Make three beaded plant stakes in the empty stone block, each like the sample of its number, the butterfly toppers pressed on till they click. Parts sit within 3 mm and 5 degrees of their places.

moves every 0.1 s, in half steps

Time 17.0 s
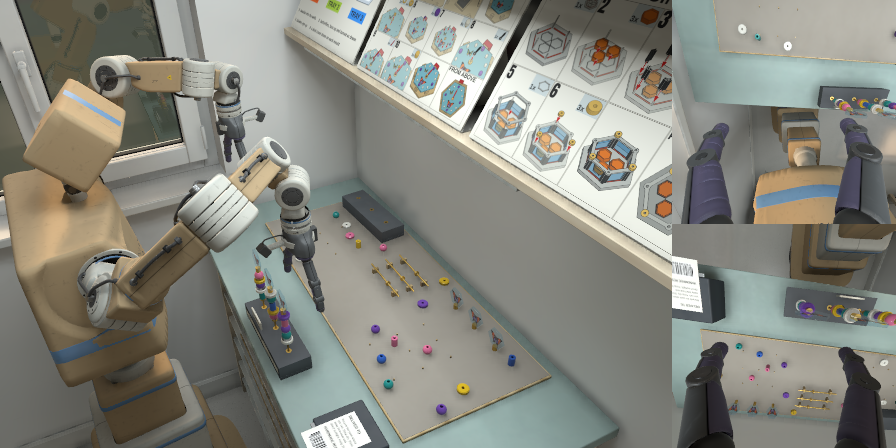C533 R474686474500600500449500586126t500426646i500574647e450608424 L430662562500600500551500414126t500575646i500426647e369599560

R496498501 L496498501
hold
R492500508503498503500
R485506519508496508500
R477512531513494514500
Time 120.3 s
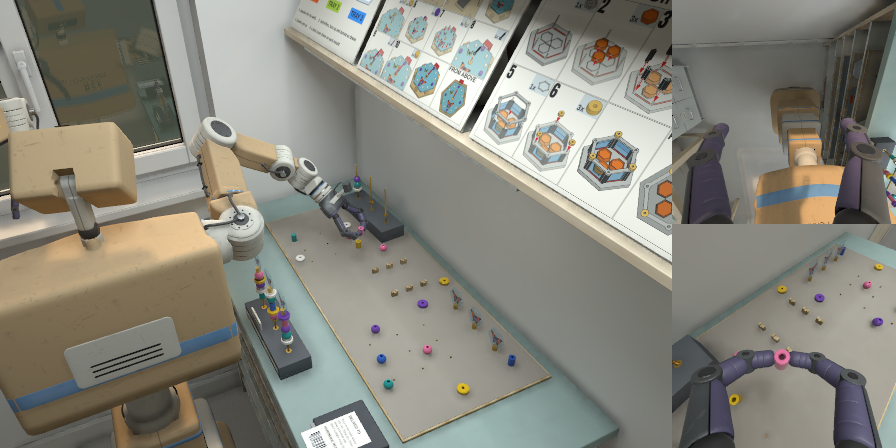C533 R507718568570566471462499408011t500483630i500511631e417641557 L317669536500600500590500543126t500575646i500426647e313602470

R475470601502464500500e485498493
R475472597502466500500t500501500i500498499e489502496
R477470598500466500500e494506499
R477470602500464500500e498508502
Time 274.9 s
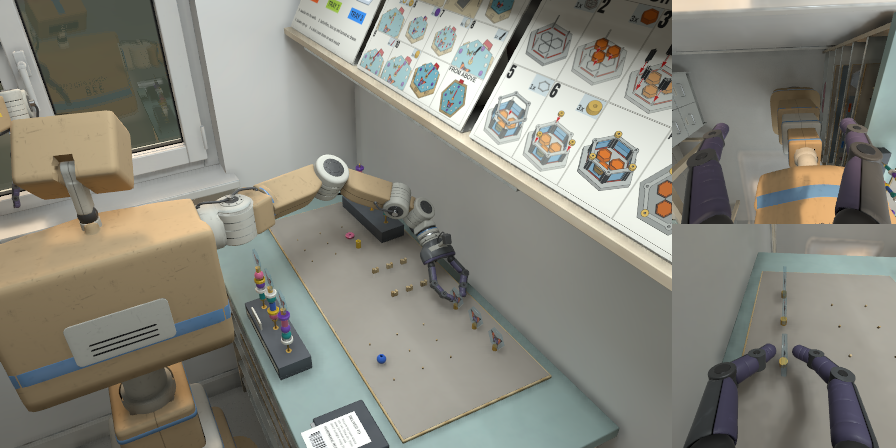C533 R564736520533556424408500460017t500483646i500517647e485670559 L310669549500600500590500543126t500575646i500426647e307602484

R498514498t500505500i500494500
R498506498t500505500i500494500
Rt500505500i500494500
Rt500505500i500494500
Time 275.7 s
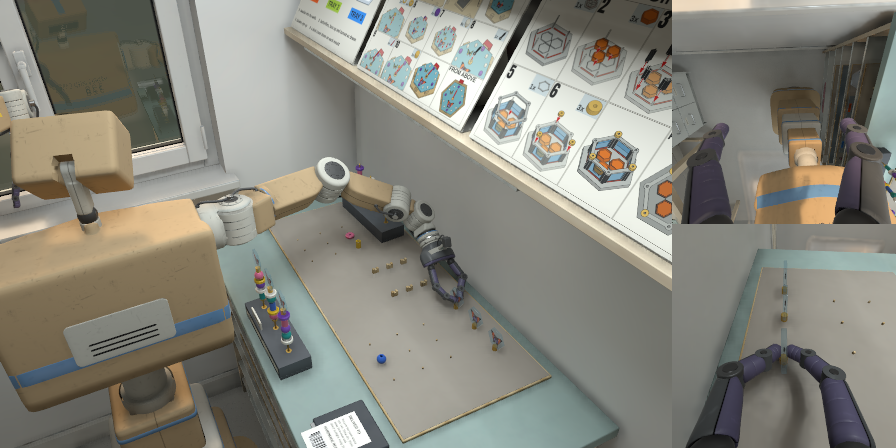C533 R564738520533556424408500460001t500490646i500508647e486672559 L310669549500600500590500543126t500575646i500426647e307602484

R498478498t500524486i500466477
R496460501500496500500t500532478i500456464
R487452514498486500500
R481454529496476499500i500456464
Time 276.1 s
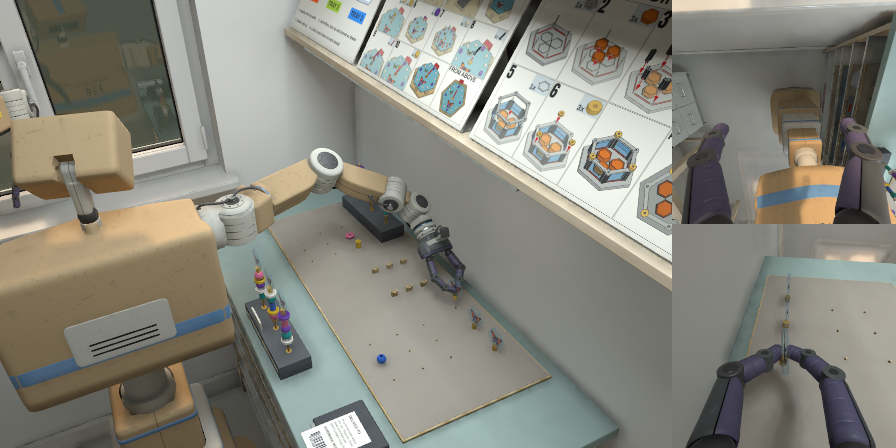C533 R563731522539555426411500454000t500492645i500508646e482667562 L310669549500600500590500543126t500575646i500426647e307602484

R477460539494470499500
R474466544492466499500
R474470544492466499500
R474470546492464499500e426492532
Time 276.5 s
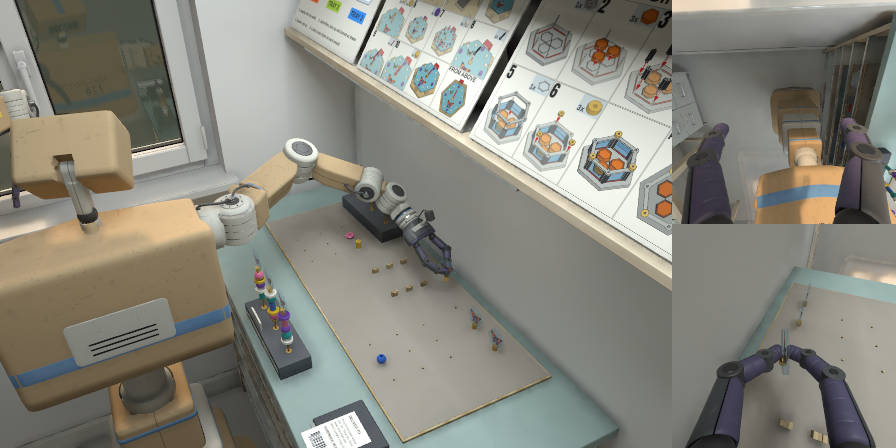C533 R559725531555552434424498435000t500492644i500508646e466664572 L310669550500600500590500543126t500575646i500426647e307602484

R474470546492462499500
R476470545494464497500
R476472547494464497500
R476474547495464495500
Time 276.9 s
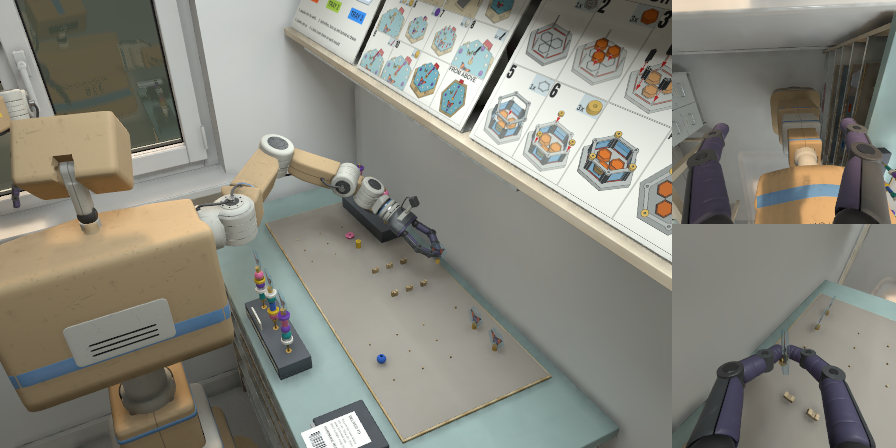C533 R554718544574548452448495415000t500492644i500508646e450663577 L310669549500600500590500543126t500575646i500426647e307602484

R476474547495462495500
R476474547497462495500
R478474545497464493500
R480474545497464493500
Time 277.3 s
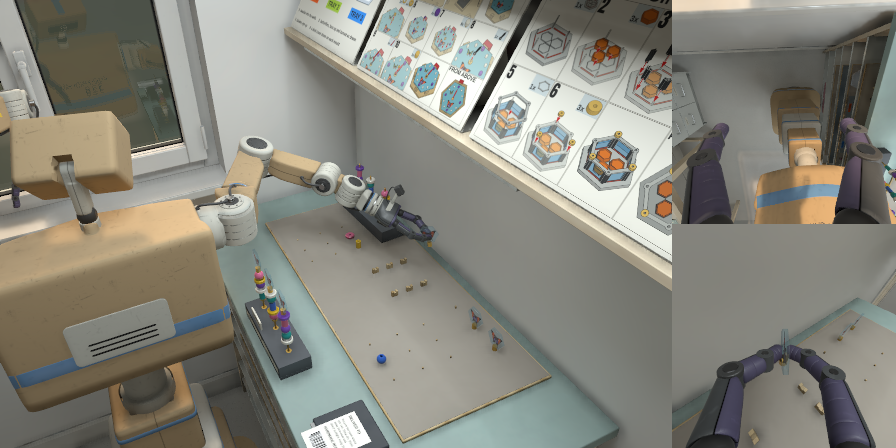C533 R550714554585544471470494405000t500492644i500508646e437664579 L310669549500600500590500543126t500575646i500426647e307602484

R480476545499462494500e460496499
R480476545499462494500e464498498
R480476545501462494500e470506497
R482478546501462494500e474508498
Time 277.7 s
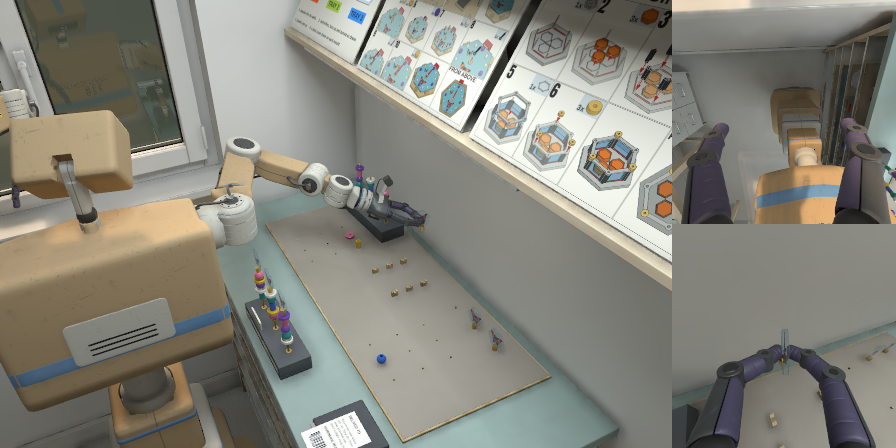C533 R546709566592539497499494400000t500492644i500508646e429663579 L310669549500600500590500543126t500575646i500426647e307602484

R482478546501464492500e478504498
R484478548503462492500e488506498
R484480546505462495500
R486478546505464495500
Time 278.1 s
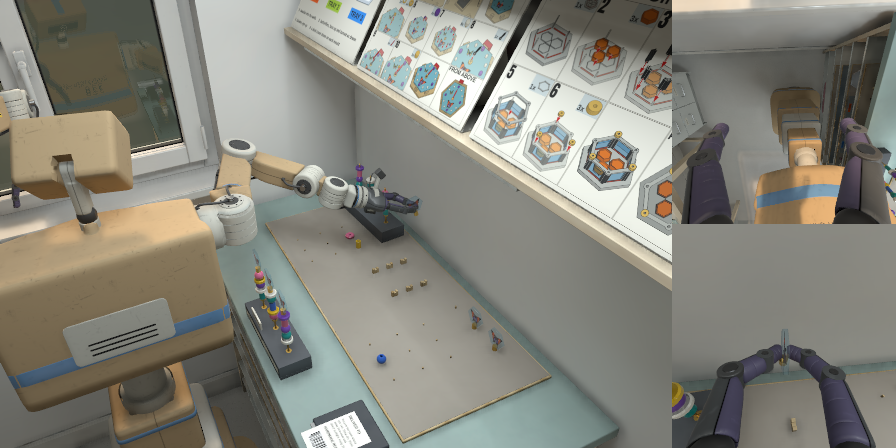C533 R542704579590534526529496404000t500492644i500508646e426664578 L310669549500600500590500543126t500575646i500426647e307602484

R486480548505462495500
R486480546507462495500
R488480545509462495500
R488480547507462495500
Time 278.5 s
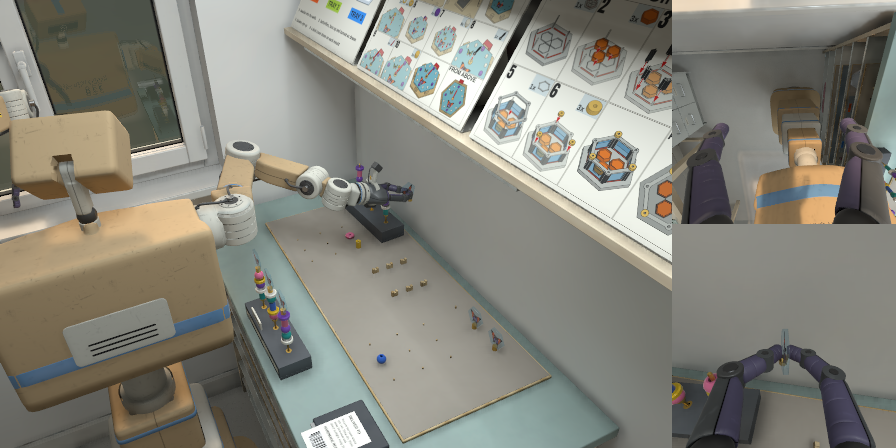C533 R539701589582530549552498414000t500492644i500508646e429666578 L310669550500600500590500543126t500575646i500426647e307602484

R488482549507462495500
R488482547507462497500
R486482546506462499500
R484480546506462501500
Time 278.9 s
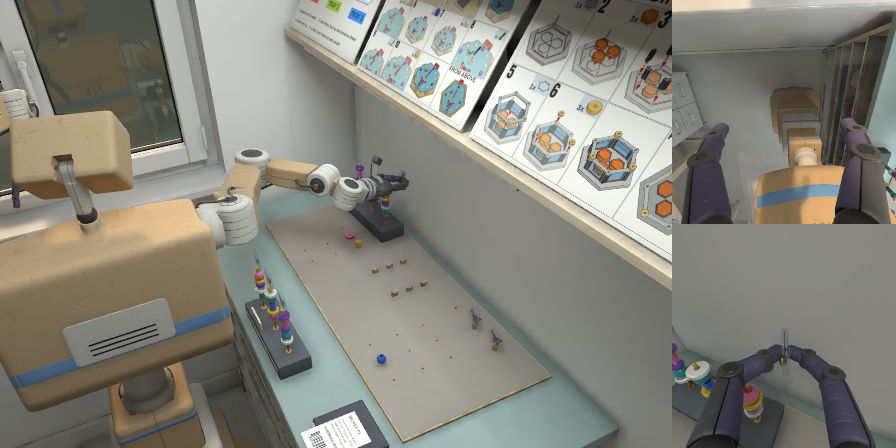C533 R535697602563525574576500435000t500492644i500508646e435672579 L310669549500600500590500543126t500575646i500426647e307602484

R480482545504462501500
R478484547502462500500
R476484545502462502500
R474484544499462504500
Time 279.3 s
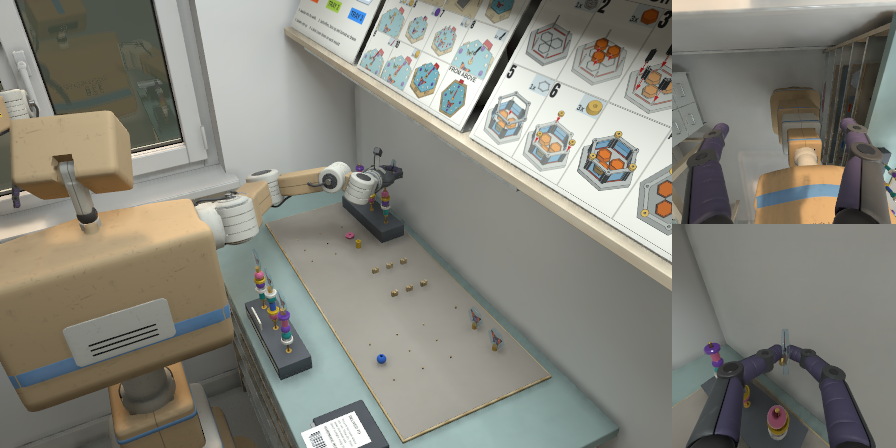C533 R530694614539525588591502459000t500493644i500508646e442685576 L310669550500600500590500543126t500575646i500426647e307602484

R472486544497462504500
R468486543496460501500
R465488541494462501500
R463490538492464501500
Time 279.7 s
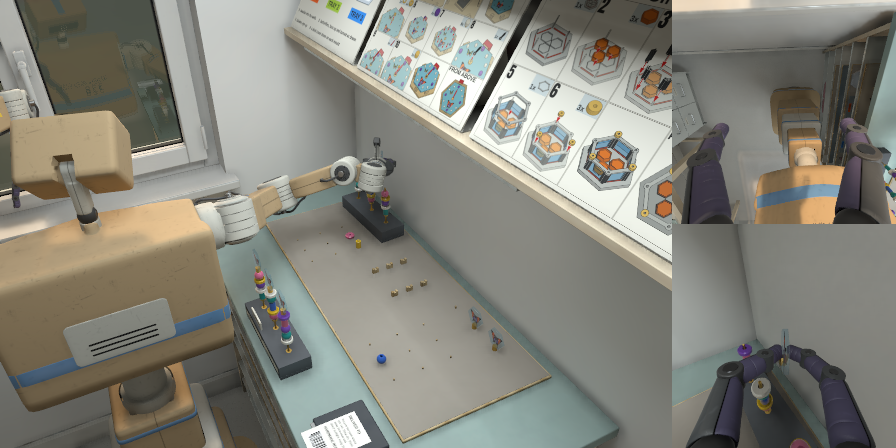C533 R522693624513530595599503486000t500493644i500508646e450689573 L310669549500600500590500543126t500575646i500426647e307602484

R459490538490464500500
R455490537488464500500t500530481i500455463
R454492535484464497500
R454494533484466497500
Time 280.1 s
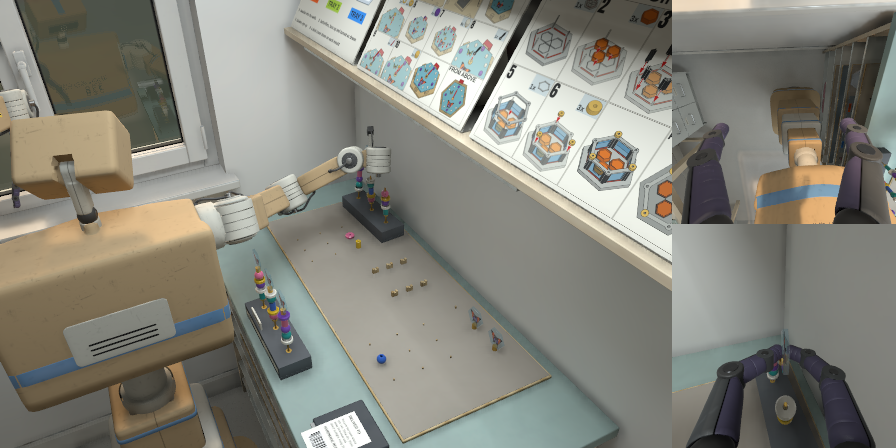C533 R513692632490539592600502510000t500492645i500508646e456689572 L310669550500600500590500543126t500575646i500426647e307602484

R452494532485466495500
R454494535487468494500
R457494535487468494500
R464496534487470494500
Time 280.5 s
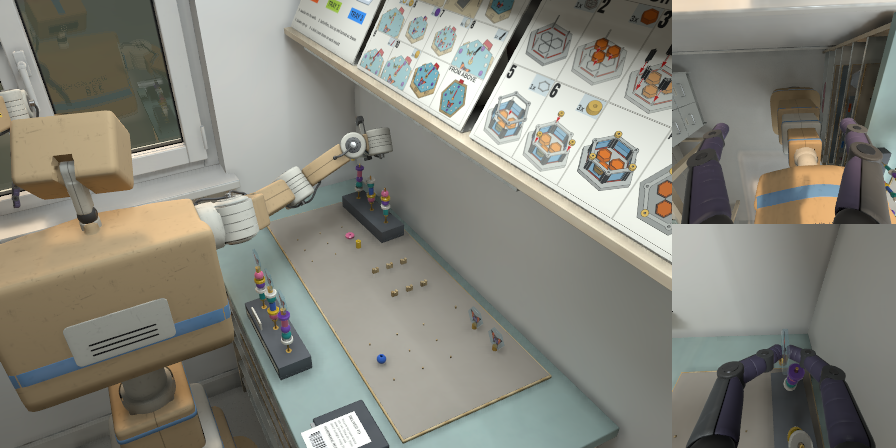C533 R502692641468552579593501537000t500492645i500508646e461684572 L310669550500600500590500543126t500575646i500426647e307602484

R484498534491476494500
R499498532493482495500
R510498522496490497500
R514498511
